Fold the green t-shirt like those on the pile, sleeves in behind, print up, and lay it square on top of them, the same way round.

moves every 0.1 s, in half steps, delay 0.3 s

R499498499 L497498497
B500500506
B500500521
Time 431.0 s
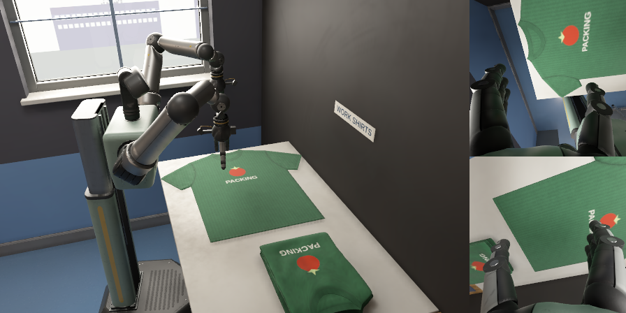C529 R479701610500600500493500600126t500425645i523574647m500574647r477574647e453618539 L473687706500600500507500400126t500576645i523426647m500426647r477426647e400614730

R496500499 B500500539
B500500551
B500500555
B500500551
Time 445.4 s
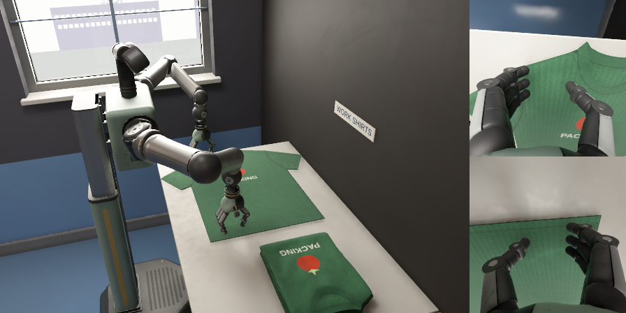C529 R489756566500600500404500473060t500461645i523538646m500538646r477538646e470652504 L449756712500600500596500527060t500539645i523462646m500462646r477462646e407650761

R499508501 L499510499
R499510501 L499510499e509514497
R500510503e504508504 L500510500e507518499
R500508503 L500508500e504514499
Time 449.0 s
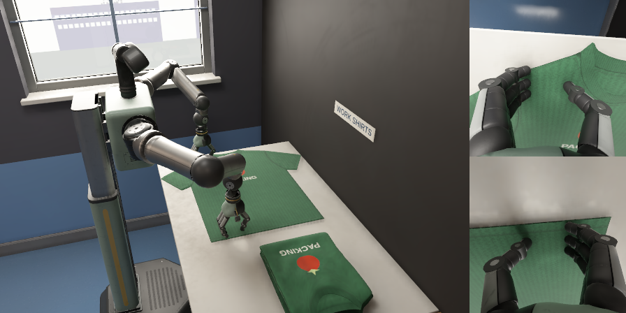C529 R490762567499600500404499473047t500468644i523533646m500533646r477534646e472656505 L449763712499600500596501527048t500531644i523467646m500466646r477466646e408656761

Rt500499502i500497501 Lt500501501r500503501
R500504500t500498502
Rm500499501r500499501 Lt500502501m500501501
Rt500496501i500501500m500501501r500501501 L500504500t500503501i500499501m500499501r500500501
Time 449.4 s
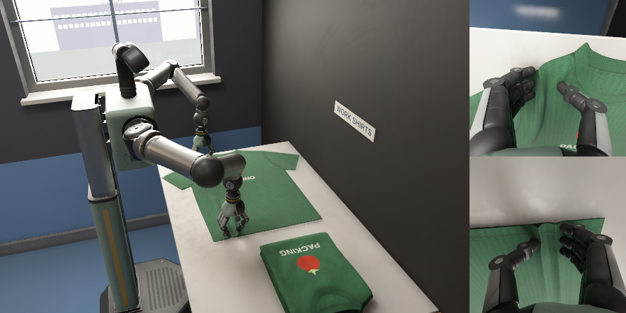C529 R490762567500600500404500473033t500476643i523526646m500526646r477527645e472656505 L449764712499600500596501527035t500525643i523473646m500473646r477473646e408656761

R500502500t500493501i500504501m500504501r500503501 Lt500506501i500497501m500497501r500497501
Rt500491501i500506501m500505501r500505501 Lt500508501i500495501m500495501r500495501
Rt500492501m500506501r500505501 Li500496500m500495501
Rt500492501i500506501r500505501 L499504501t500507501m500494501r500495501
Ri500505500m500505500r500505500 Lr500495501
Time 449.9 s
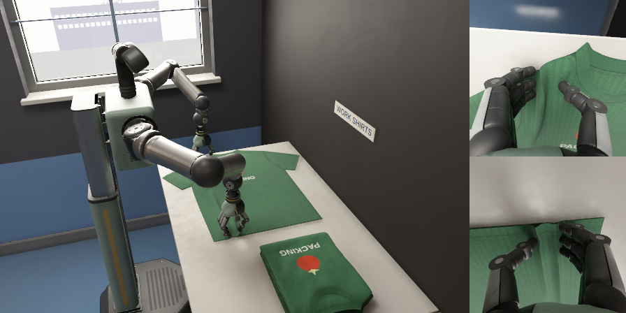C529 R490762567500600500404500473038t500472644i523528646m500528646r477528646e472656505 L449763712499600500596501527039t500529644i523471647m500472646r477472646e408656761

Rt500495500 L497502500t500505501m500494501r500495501
Rt500500501i500501500m500501500r500501500 Lt500500501i500502500m500499501r500498501
Rt500504499i500497500m500497500r500497500 L497504500t500496500m500502500r500502500
Rt500511498i500494499m500493499r500494499 Lt500490498i500504499m500505499r500505499
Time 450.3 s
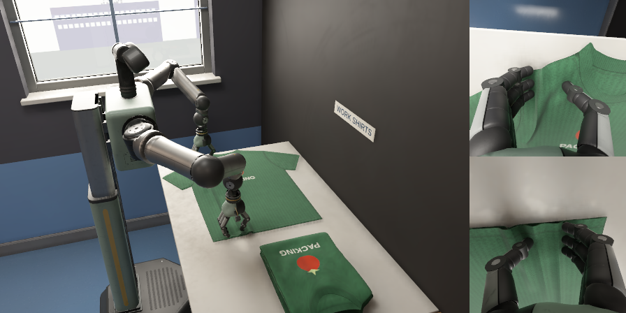C529 R490762567500600500404500473048t500466645i523532646m500532646r477532646e472656505 L449763712500600500596500527048t500534645i523468647m500469646r477469646e408656761

Rt500518496i500490499m500490499r500490499 Lt500485497i500506499m500508499r500508499
Rt500520494i500489498m500489498r500489498 Lt500485496i500507499m500509499r500509499
Rt500515496i500491499m500491499r500491499 Li500507499m500508499
Rt500507499 Lt500495499m500505500r500505500
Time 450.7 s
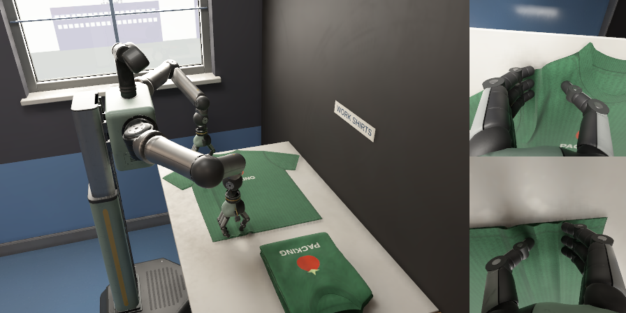C529 R490762567500600500404500473036t500473643i523528646m500527646r477528646e472656505 L449764712500600500596500527038t500527644i523472646m500472646r477472646e408656761

R499502499t500500502i500497501m500497501r500497501 Lt500500501i500503500
R499504499t500496503i500499501m500499501 L499504501t500502502i500501501
Rt500496503 Lt500503502m500500501
R500504500t500496502i500500501m500500501 Lr500500501
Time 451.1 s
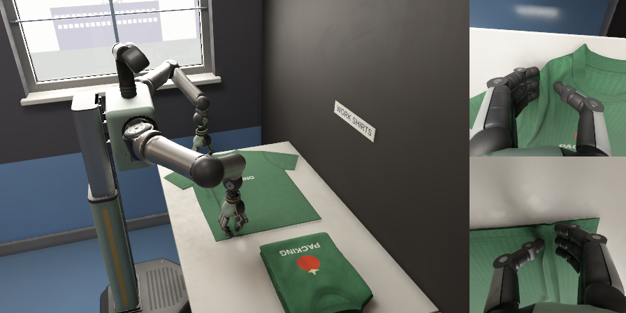C529 R490762567500600500404500473015t500486641i523519645m500519645r477519645e472656505 L449764712500600500596500527022t500519642i523478645m500479645r477479645e408656761

Rr500500501 Lt500502501
R500504500t500497501i500501501m500501501
Rt500495501i500502501m500502501r500502501 Lt500503501i500499500m500498501r500499501
R500502500t500492502i500505501m500505501r500505501 Lt500505501i500497500m500496501r500496501
Rt500491502i500507501m500507501r500507501 L500504500t500506501i500496500m500495501r500495501
Rt500492502i500508501m500508501r500507501 Lt500506501m500495501r500495501
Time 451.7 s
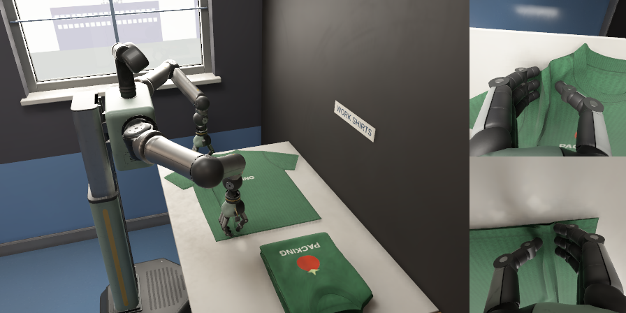C529 R490762567500600500404500473019t500482643i523518646m500518646r477519646e472656505 L449764712500600500596500527024t500521644i523478646m500479646r477479646e408656761

Rt500492501i500507501m500507501r500507501 Lt500506501m500494501r500495501
Rt500493501i500506501m500506501 L497502500t500505501r500495501
Rt500493501r500505501 Lt500505501m500494501r500494501
Rt500498501i500501501m500501501r500501501 L497504500t500501501i500501500m500499501r500499501
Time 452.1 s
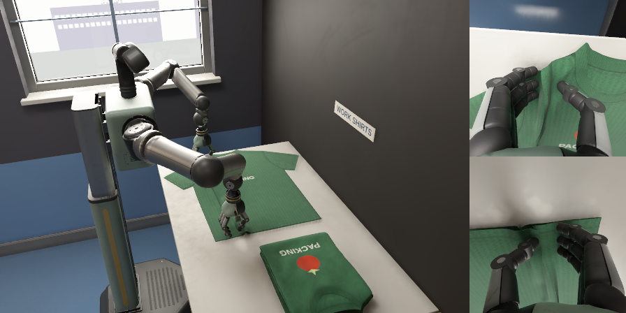C529 R490762567500600500404500473031t500476644i523524646m500524646r477524646e472656505 L449764712500600500596500527031t500526644i523475646m500477646r477477646e408656761

Rt500503500i500499500m500499500r500499500 Lt500497499m500501500
Rt500508498i500496499m500496499r500496499 Lt500491498i500504500m500504500r500504500
Rt500513496i500494498m500494498r500494498 Lt500485496i500507499m500507499r500507499
Rt500513496i500493499m500493499r500493499 Lt500482494i500509498m500509498r500509498
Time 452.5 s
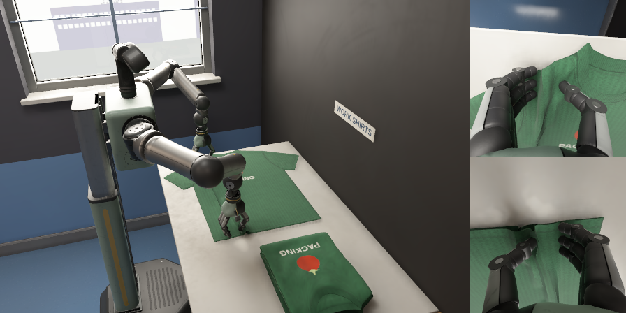C529 R490762567500600500404500473033t500474645i523525647m500525647r477526646e472656505 L449763712500600500596500527035t500528645i523475646m500475646r477475646e408656761

Rt500512496i500493499m500493499r500493499 Lt500484495i500509498m500510498r500510498
Rt500507498 Lt500491498m500506499
Rt500502500i500497500m500497500r500497500 L499502501t500499501i500502500m500503500r500503500
R497502500t500498502i500499501m500499501r500499501 Lt500503503i500500501m500500501r500500501
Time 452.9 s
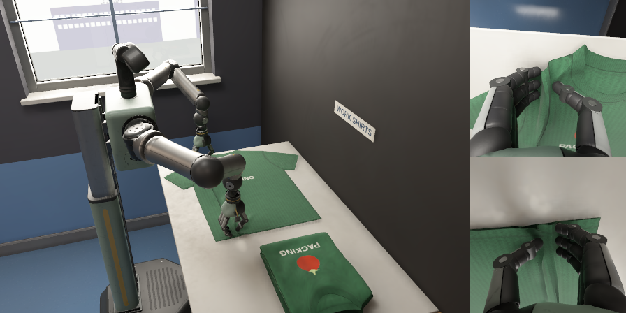C529 R490762567500600500404500473014t500486641i523518645m500518645r477519645e472656505 L449764712500600500596500527011t500512640i523483645m500483644r477483644e408656761

Rt500496503i500501501m500500501r500500501 L499502501t500505503r500499502
R500504500t500495503m500501501r500501501 L499504501t500505503m500499502
R500504500 Li500499501
Rt500496502i500502501 Lt500504502
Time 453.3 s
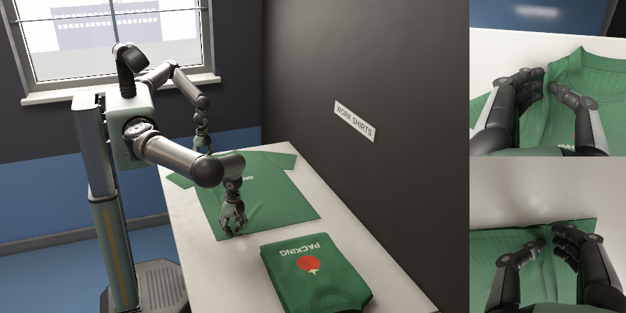C529 R490762567500600500404500473010t500487642i523515645m500515645r477516645e472656505 L449764712500600500596500527008t500511642i523485645m500486644r477486644e408656761

Rt500496502m500502501r500502501 Lt500505501i500498500m500497501r500497501
Rt500494502i500503501m500503501r500503501 Lt500507502i500497501m500495502r500495502
Rt500492502i500504501m500504501r500503501 Lt500508502i500496501m500494502r500494502
R497504500t500492502m500504501r500503501 L497504500t500508502r500494502
R497502500t500492502i500504501m500504501r500504501 L497504500t500508502i500498500m500493501r500493501
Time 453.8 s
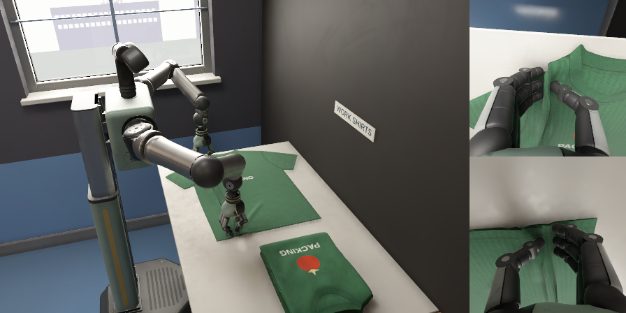C529 R490762567500600500404500473012t500486643i523516645m500516645r477517645e472656505 L449764712500600500596500527010t500514643i523484646m500486645r477486645e408656761

Rt500496502i500501501m500501501r500501501 Lt500506502i500501500m500496501r500495501
R499504499t500500501 Lm500496502r500496502
Rt500506499i500497500m500497500r500497500 L497504500t500500501m500500501r500500501
Rt500510497i500495499m500495499r500495499 Lt500495499i500503499m500503500r500503500
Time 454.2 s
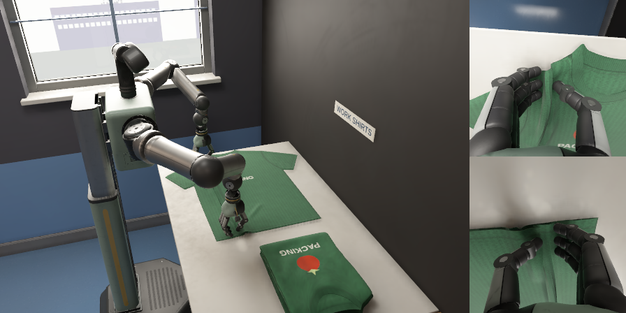C529 R490762567500600500404500473020t500481644i523519646m500519646r477519646e472656505 L449763712500600500596500527019t500519644i523480647m500482646r477482646e408656761

Rt500513495i500493498m500493498r500493498 Lt500490496i500506498m500505498r500505498
Rt500513495i500492498m500492498r500492498 Lt500484494i500509497m500509497r500509497
Rt500512495i500493498m500493498r500493498 L499502501t500484493i500509497m500509497r500509497
Ri500494499m500494499r500494499 Lt500485493i500509497m500509497r500509497
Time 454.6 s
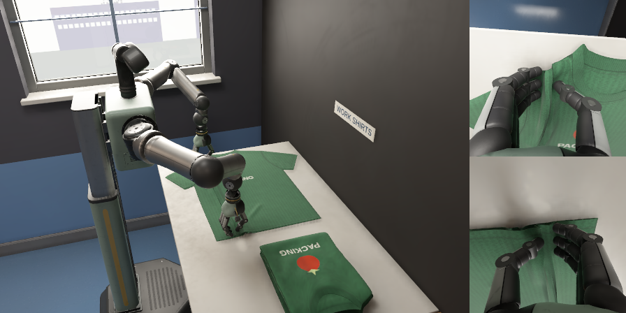C529 R490762567500600500404500473008t500488642i523515645m500514645r477515645e472656505 L449763712500600500596500527015t500516643i523484646m500484646r477484646e408656761

Rt500506498 L497502500t500489495m500507498r500506498
R497502500t500503500i500499501m500496500r500498501 Lt500492497i500504500m500507499r500504500
Rt500501501i500501501m500497500r500500501 L499502499t500494498i500501500m500506499r500503500
R497504500t500499501i500502501m500498500r500502501 L500504500t500495499m500505500r500502501
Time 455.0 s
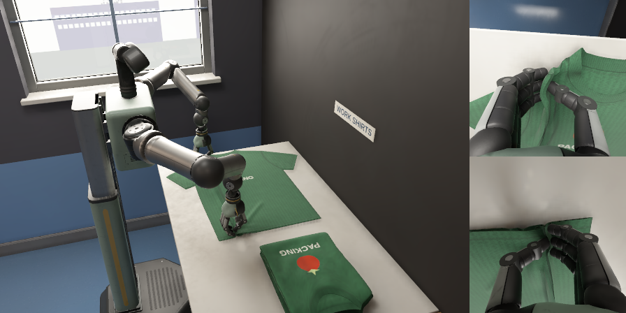C529 R490762567500600500404500473000t500494640i523508644m500512645r477509644e472656505 L449764712500600500596500527002t500507640i523492643m500488644r477491643e408656761

Rt500498502i500502501r500502501 Lt500497499i500500501r500501500
Rt500497502i500503501m500499500 Lt500499501i500499501m500503501r500500501
Ri500502501 Lt500498500m500503500
R500504500 Lt500496499i500501500m500504500r500501500
Rt500500501i500500501m500498501r500501501 Lt500494498i500503499m500505499r500503499
Rt500505498i500497499m500496499r500498499 L497504500t500489495i500506498m500508498r500506498
Rt500512495i500494498m500492498r500494498 Lt500486493i500507497m500510497r500507497
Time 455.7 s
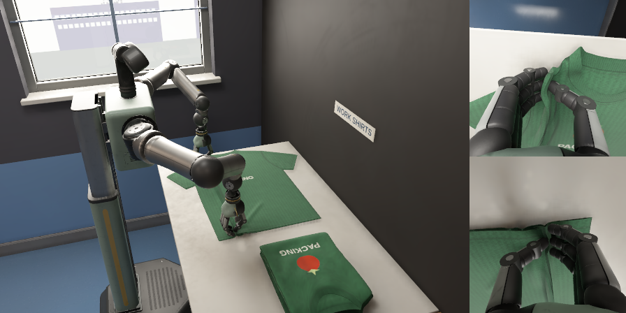C529 R490762567500600500404500473001t500492642i523509645m500511645r477509645e472656505 L449764712500600500596500527002t500508642i523491645m500489645r477491645e409656761

R499502499t500516492i500491497m500489496r500491497 Lt500484492i500508497m500512496r500508497
Rt500516491 Lt500483491r500508497
R497504500t500516491i500494498m500488496 Li500507497
Rt500517491m500487496r500495498 L497504500
Ri500497499
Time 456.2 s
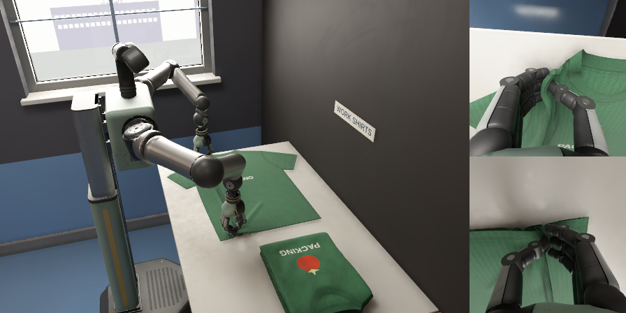C529 R490762567500600500404500473000t500494642i523503643m500511646r477504643e472656505 L449764712500600500596500527001t500508642i523494644m500489646r477493644e408656761

hold
Rm500486495r500495498 Lr500508497
Rt500517490
Ri500498499
Lm500513496
hold
Li500507497
L497502500
R499498499 L497498500
R499492499 L500492500
R500482500i500498499m500485495 L501480501t500483491m500514495
R503472500 L504470501t500483491
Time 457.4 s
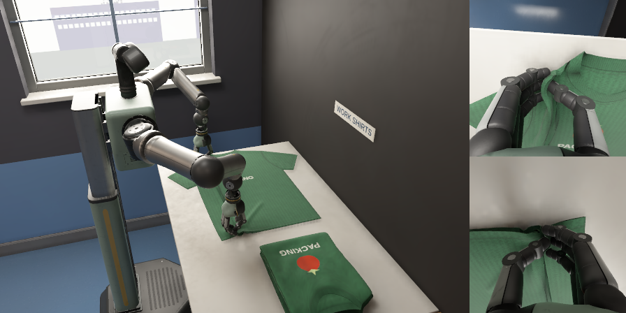C529 R490762567500600500404500473000t500495642i523500642m500512646r477502643e472656505 L449763712500600500596500527002t500508642i523495644m500488646r477494645e408656761

R507468502i500498500 L507468502r500507497
R513468502t500513493m500483493r500497499 L511470503
R517472503t500508496m500485494 L514474506
R520474506t500508496i500499500r500498500 L518474504i500505498
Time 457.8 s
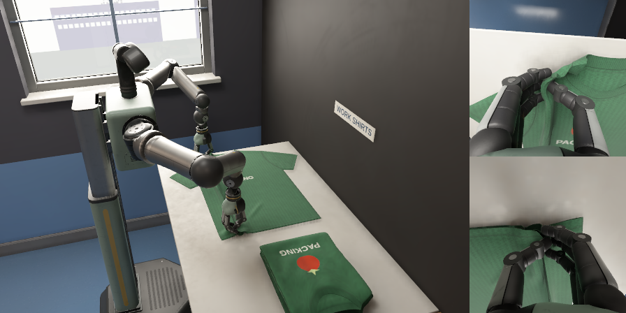C529 R491758567500600500404500473000t500502639i523499642m500512647r477500642e471654504 L450759712500600500596500527002t500507642i523497643m500488647r477495644e407653761

R514482503i500498499m500483493 L516482504
Rt500508496r500498500
Lt500483490r500507497
R497498500t500509495i500499500m500482493 L497498500m500516494
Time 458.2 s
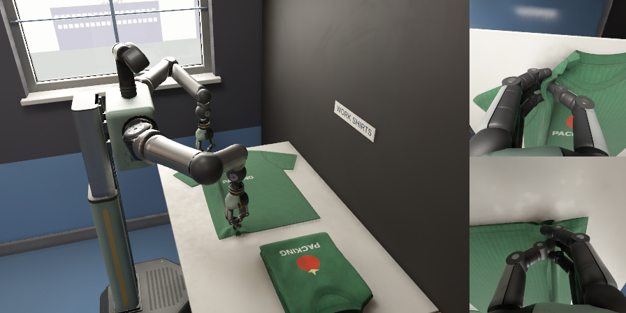C529 R495752568500600500404500473000t500504638i523497642m500512648r477497641e471652505 L454753713500600500596500527002t500507642i523498643m500487647r477495644e408651761

Rt500505498i500501502m500484494r500501501
Rt500499501i500504503m500487496r500504503
Rt500493503i500507503m500491497r500507503
Rt500490504i500507503m500493498r500507503
Rr500505502
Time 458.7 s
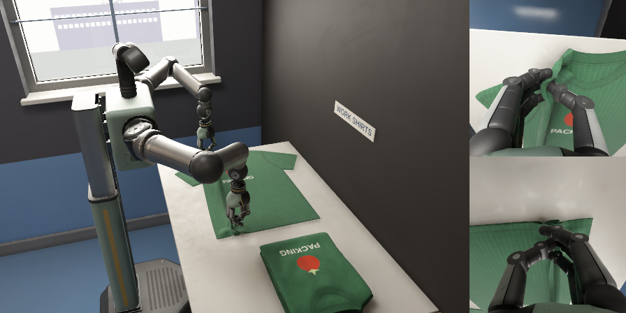C529 R495751568500600500404500473000t500505639i523497642m500513648r477496642e471652505 L454753713500600500596500527002t500507642i523498643m500487647r477496644e408651761

Rt500490503i500506502m500498499r500506502
Rt500480504i500516502m500510500r500516502
R497500500t500473503i500526502m500518500r500526502
R494502500t500473501i500521500m500523499r500521500
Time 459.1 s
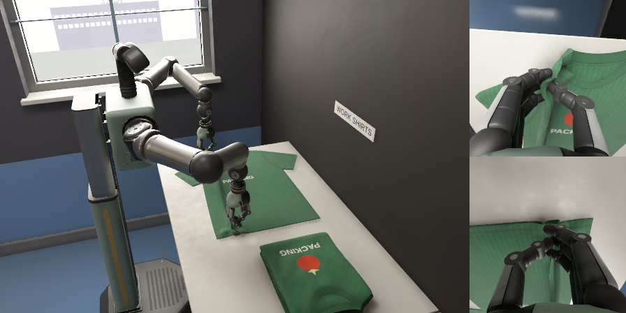C529 R495751568500600500404500473000t500498641i523503645m500510648r477503645e471652505 L454753713500600500596500527002t500507642i523498643m500487647r477496644e408651761

R493502501t500480500i500517500m500516499r500517500
R493502501m500510499r500510500
R493502501t500494500i500506500r500506500
R493502501
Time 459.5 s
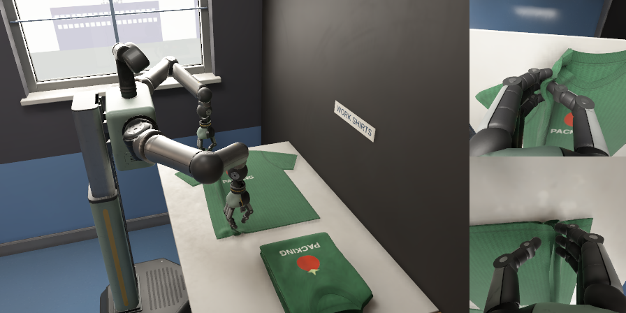C529 R494752568500600500404500473037t500473645i523526647m500527648r477525647e471652505 L454753713500600500596500527002t500507642i523498643m500487647r477496644e408651761

R493502501
R493502501t500500501m500499500
R493502501m500499500
R494502503m500499500
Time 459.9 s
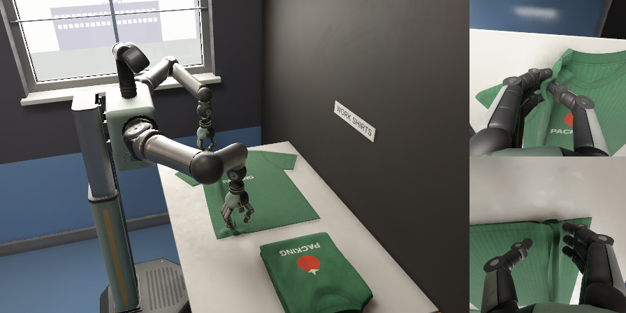C529 R493753568500600500404500473051t500465644i523533647m500534647r477533647e471652505 L454753713500600500596500527002t500507642i523498643m500487647r477496644e408651761

R494500503t500501500m500500499
R494500500m500500499
R494500500
hold
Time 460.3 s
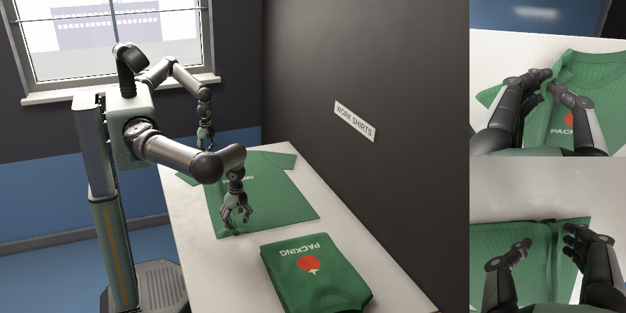C529 R492753569500600500404500473051t500465645i523533647m500533647r477533647e472653505 L454753713500600500596500527002t500507642i523498643m500487647r477496644e408651761

R497502500
R497506500
R497512500
R499516499
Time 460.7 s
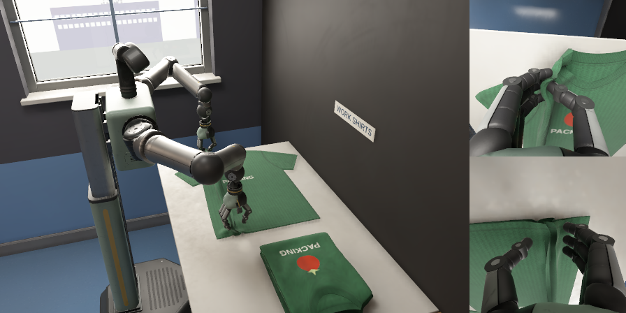C529 R492754569500600500404500473050t500465645i523533647m500533646r477533647e472653505 L454753713500600500596500527002t500507642i523498643m500487647r477496644e408651761

R499518499
R497520500
R497516500
R497512500
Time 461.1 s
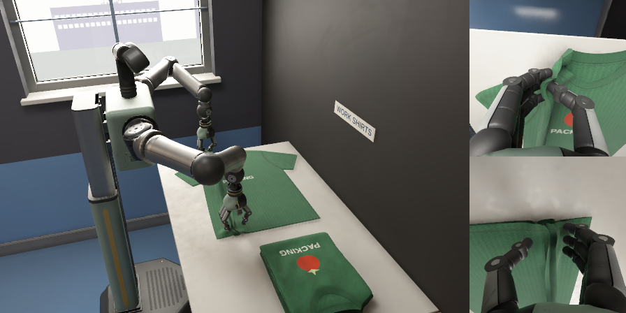C529 R492757569500600500404500473050t500465645i523533647m500533646r477533647e472654506 L454753713500600500596500527002t500507642i523498643m500487647r477496644e408651761

R497506500
hold
hold
hold
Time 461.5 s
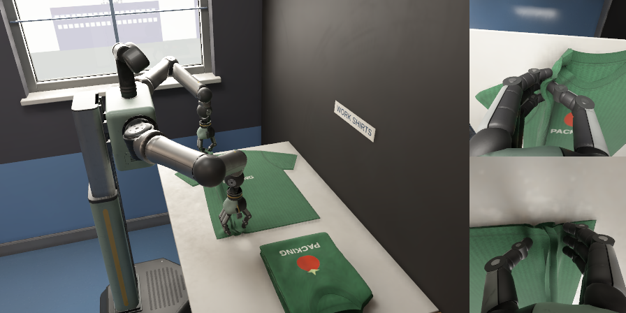C529 R491760569500600500404500473050t500465645i523533647m500533646r477533647e473656506 L454753713500600500596500527002t500507642i523498643m500487647r477496644e408651761

hold
R500500500
R500504500
R497504500
R497504500
R497504500
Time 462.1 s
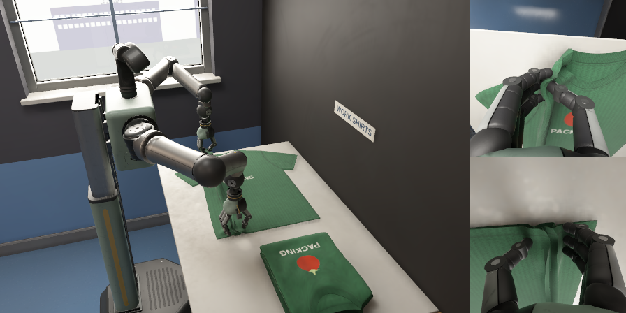C529 R492761569500600500404500473050t500465645i523533647m500533646r477533647e473656506 L454753713500600500596500527002t500507642i523498643m500487647r477496644e408651761

R499506499
R499506499
hold
hold
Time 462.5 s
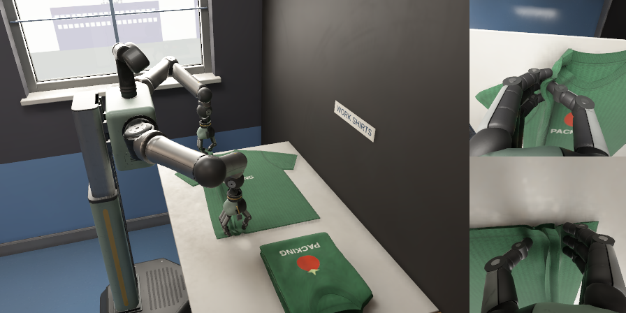C529 R491762569500600500404500473050t500465645i523533647m500533646r477533647e473656506 L454753713500600500596500527002t500507642i523498643m500487647r477496644e408651761

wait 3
Rt500507499i500497500m500497500r500497500
Rt500514497i500493499m500493499r500493499
Rt500518495i500490498m500491498r500490498
Rt500522494i500487498m500488498r500487498
R499502499t500515496m500490499
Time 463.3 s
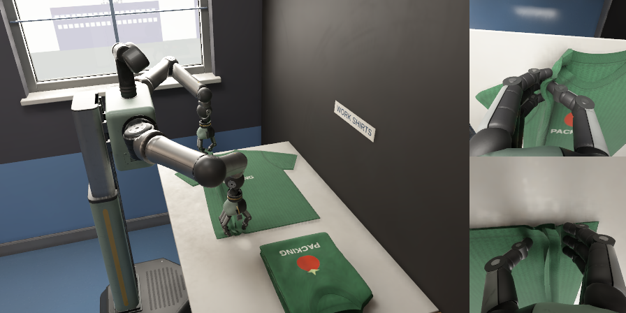C529 R491762569500600500404500473047t500467645i523532646m500532646r477532646e473657507 L454753713500600500596500527002t500507642i523498643m500487647r477496644e408651761

R499502499i500492499m500492499r500492499
Rt500502501i500495500m500495500r500495500
R499504499t500498503i500498501m500498501r500498501
Rt500496503
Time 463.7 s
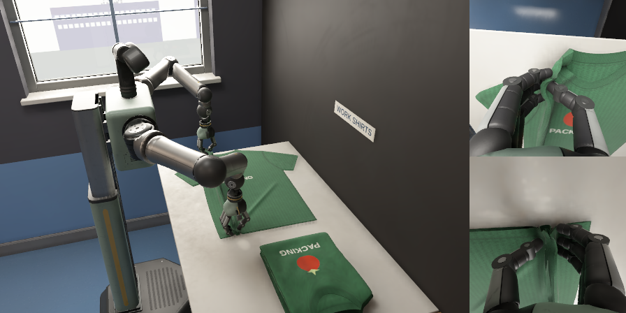C529 R491762569500600500404500473016t500487640i523520644m500521644r477520644e473657507 L454753713500600500596500527002t500507642i523498643m500487647r477496644e408651761

Rt500496503i500501502m500501502
Rt500496502r500501501
hold
Rt500494502i500503501m500503501r500503501
R499504499t500492502i500505501m500505501r500505501
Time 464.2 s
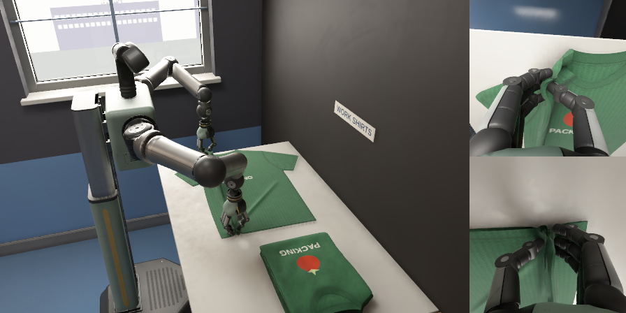C529 R491762569500600500404500473015t500485643i523517645m500518645r477518645e473657506 L454753713500600500596500527002t500507642i523498643m500487647r477496644e408651761

Rt500492502i500506501
Rt500492501i500506501m500505501r500505501
Rt500493501i500506501m500505501r500505501
Rt500499501i500502501m500501501r500502501
Rt500506499i500498500m500498500r500498500
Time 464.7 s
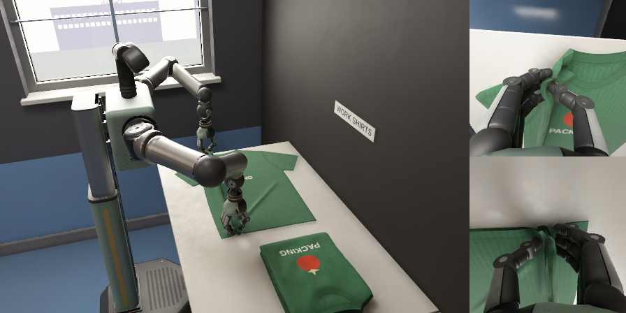C529 R492762569500600500404500473023t500479644i523520646m500520646r477520646e473657507 L454753713500600500596500527002t500507642i523498643m500487647r477496644e408651761

Rt500513497i500495499m500495499r500495499
Rt500518494i500491498m500492498r500492498
R499504499t500520491i500490497m500490497r500490497
Rt500515494i500491498m500491498r500491498
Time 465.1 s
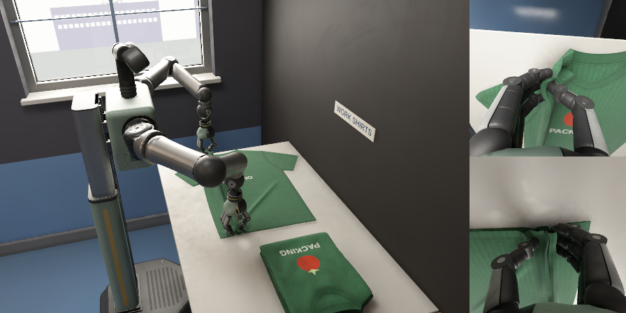C529 R491762569500600500404500473024t500479644i523521646m500521646r477521646e473657506 L454753713500600500596500527002t500507642i523498643m500487647r477496644e408651761

Rt500507498i500495500m500494500r500495500
Rt500500501i500499501m500497500r500499501
Rt500498502i500501501m500498500r500500501
Rt500497502i500502501m500498500r500501501
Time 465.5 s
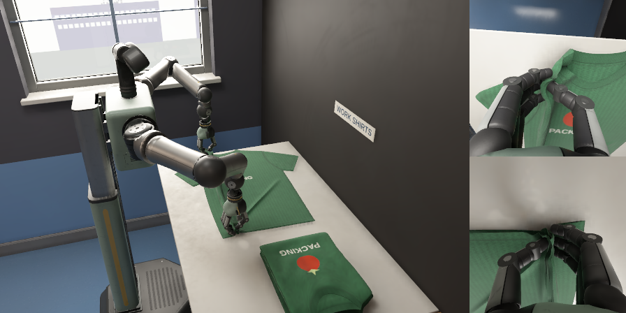C529 R491762569500600500404500473004t500493639i523512643m500515644r477512644e473657507 L454753713500600500596500527002t500507642i523498643m500487647r477496644e408651761

Rt500496502m500499500
Rt500496502i500502502m500500501r500502501
Rt500496502i500503502
Rm500501501r500503501
Rt500497501
